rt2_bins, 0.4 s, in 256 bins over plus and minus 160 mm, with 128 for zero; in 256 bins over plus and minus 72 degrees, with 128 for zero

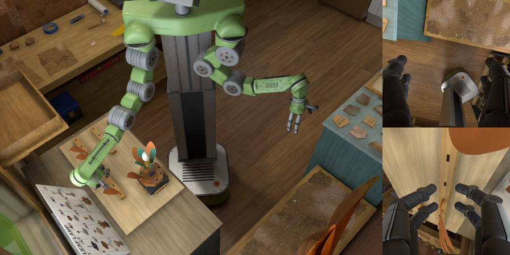R 432 -464 105, -45 2 -89, 68 -64 -36, 30, tips 19 -23 146, 18 23 146, -18 23 147, -18 -23 147. L 237 533 210, 8 19 -98, 77 -64 -6, 126, tips 18 74 147, 18 -74 147, -18 -74 147, -18 74 147. Base. Camera 1244 47 1540, -60 -3 -80, 3 100 -6

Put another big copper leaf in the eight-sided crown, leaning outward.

0 91 102 128 128 128 120 193 128 128 128 128 128 128 128 128 128 128 128 128 128 128 128 128 128 128 0 128 128 128 128 128 128 128 128 128 128 128 128 138 133 135
